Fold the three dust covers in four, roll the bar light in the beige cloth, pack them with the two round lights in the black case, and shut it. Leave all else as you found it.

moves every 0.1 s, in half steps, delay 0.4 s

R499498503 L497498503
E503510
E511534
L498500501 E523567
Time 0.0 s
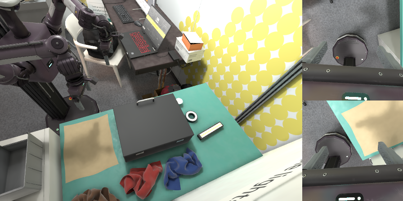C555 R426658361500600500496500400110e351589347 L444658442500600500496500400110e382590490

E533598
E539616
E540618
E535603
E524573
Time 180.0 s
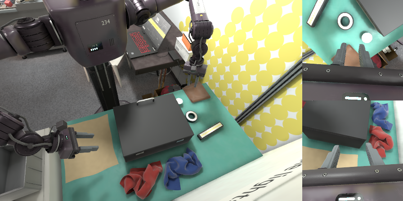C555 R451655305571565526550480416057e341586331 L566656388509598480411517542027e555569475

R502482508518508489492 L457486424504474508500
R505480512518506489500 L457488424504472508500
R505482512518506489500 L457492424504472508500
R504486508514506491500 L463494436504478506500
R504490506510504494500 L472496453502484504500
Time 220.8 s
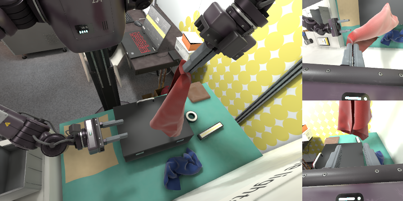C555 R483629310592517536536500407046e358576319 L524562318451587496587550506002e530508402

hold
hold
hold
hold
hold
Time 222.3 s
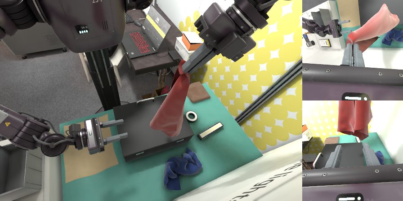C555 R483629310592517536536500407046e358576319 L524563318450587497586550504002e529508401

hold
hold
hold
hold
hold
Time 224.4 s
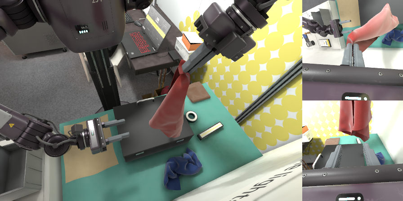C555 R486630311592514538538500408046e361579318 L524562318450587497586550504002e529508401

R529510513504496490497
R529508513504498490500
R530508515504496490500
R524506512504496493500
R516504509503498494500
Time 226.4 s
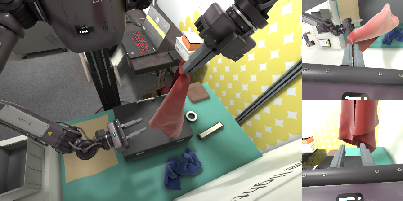C555 R501634317590497544544500410032e376593318 L524563318450587497586550504002e529508401

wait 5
R506498505
R513498509
R522498512
R527498515
R530498517
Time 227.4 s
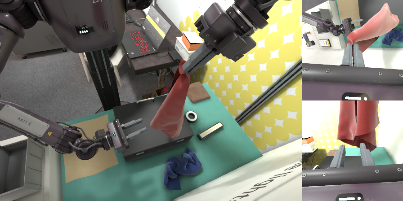C555 R501634317590497544544500410032e376593318 L524563318450587497586550504002e529508401

R530498517
R529498516
R527496518e531504499
R527498518e531502499
R529498516
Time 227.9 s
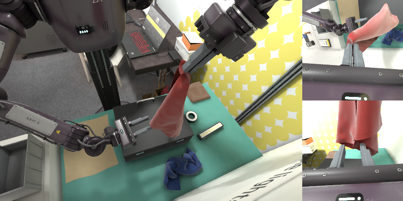C555 R508634320590497544544500410032e381595318 L525563318450587497586550504002e529508401

R523498513 L497500503
R515498511
R507498507
R500498503
hold
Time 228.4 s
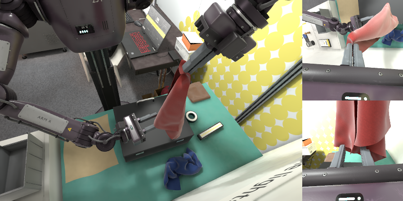C555 R517634324590497544544500410032e388596318 L525563318450587497586550504002e529508401

hold
hold
hold
hold
R496498502
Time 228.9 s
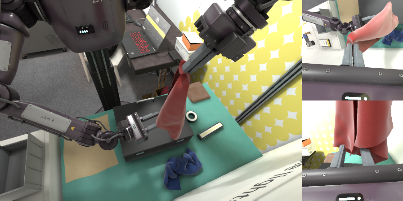C555 R518634325590497544544500410032e389596318 L524563318450587497586550504002e529508401

hold
hold
hold
hold
hold
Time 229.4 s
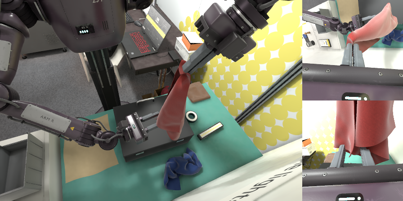C555 R518634325590497544544500410032e389596318 L525563318450586497586550504002e529508401

hold
hold
hold
hold
hold
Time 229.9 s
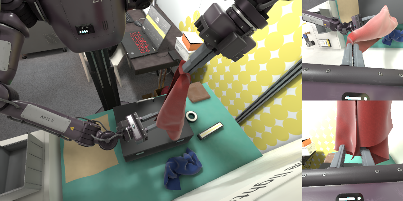C555 R518634325590497544544500410032e389596318 L524563318450587497586550504002e529508401

hold
hold
hold
hold
hold
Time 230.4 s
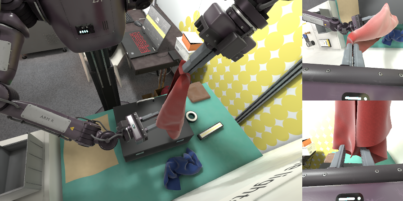C555 R518634325590497544544500410032e389596318 L524563318450587497586550504002e529508401

hold
hold
hold
R499498501500500500468
R493500499
R489502498
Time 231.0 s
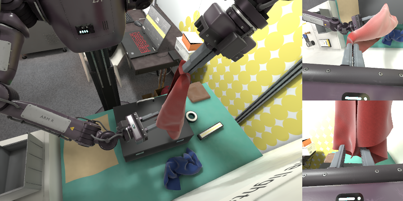C555 R518634325590497544544500410032e389596318 L524563318450587497586550504002e529508401

hold
hold
hold
hold
hold
hold
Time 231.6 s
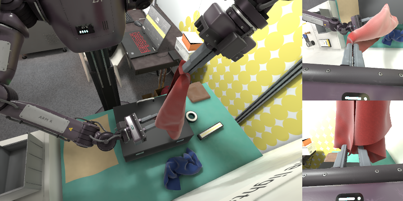C555 R516635324590497544544500410015e388596318 L524563318450587497586550504002e529508401

hold
hold
hold
hold
hold
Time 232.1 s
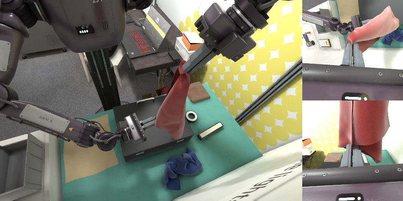C555 R516635324590497544544500410002e388596318 L524563318450587497586550504002e529508401

hold
hold
hold
hold
hold
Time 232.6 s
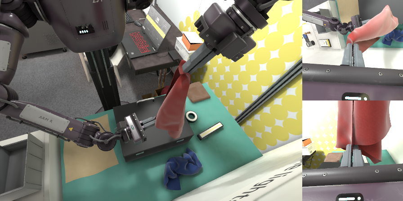C555 R517635324590497544544500410002e388596318 L524563318450587497586550504002e529508401

hold
hold
hold
hold
hold
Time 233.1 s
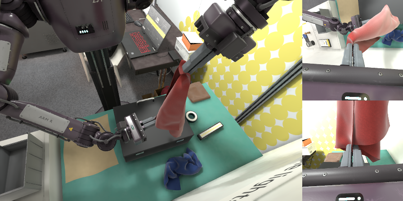C555 R516635324590497544544500410002e388596318 L524563318450587497586550504002e529508401

hold
hold
hold
hold
hold
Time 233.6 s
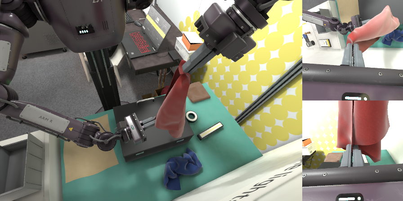C555 R516635324590497544544500410002e388596318 L524563318450587497586550504002e529508401

hold
hold
R494498500500500503500 L502498504500494497500
R490496499497500506500 L504500507501486496500
R489494498495500509500 L507500510501480496500
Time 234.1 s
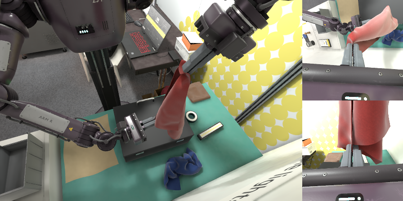C555 R516635324590497544544500410002e388596318 L524563318450587497586550504002e529508401

R487494496495500511500 L512500508501474496500
R484492496493502513500 L514502508503470494500e519512504
R486492495492502514500 L516502509503470494500
R486490492493500513500 L514504508504472496500
R486490492493500513500 L516504507504470496500
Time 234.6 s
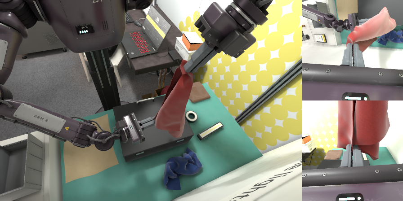C555 R515634323590502544544500410002e386593317 L526563319453588492587548516002e532508404

R486490495493500513500 L516506507503470494500
R486490495493502513500 L517506508504472493500
R489488495495502514500 L519506509504470493500
R489488495495500514500 L519506509503470494500
R488488492493500513500e501464493 L519506509503472494500
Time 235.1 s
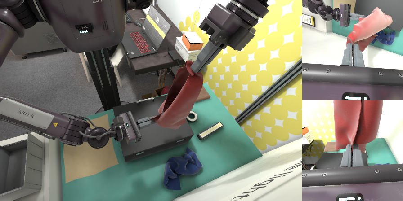C555 R511632321589517542543500410002e382585314 L531564320461590482580543541002e539511409

R490488493493502513500 L519506509503470494500
R490486493493502513500 L519506509503470494500
R489488495493500516500 L520508508503472494500
R488486492492500517500 L520510508505472494500
R490486490489502520500 L522512509508470497500
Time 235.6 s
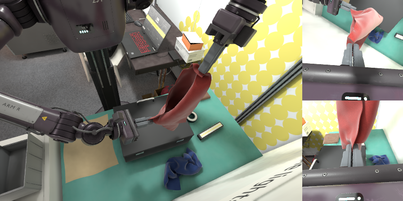C555 R508629319586531540542500409002e379576312 L537566322473593476568537564002e543513414

R490486488491502522500 L523514508508470497500
R490484488491502522500 L526518508508472497500
R491484486491502522500 L527520506508472497500
R493482488491502522500 L526522505508472497500e491496483
R493482488491502522500 L526524505508472497500e485490483
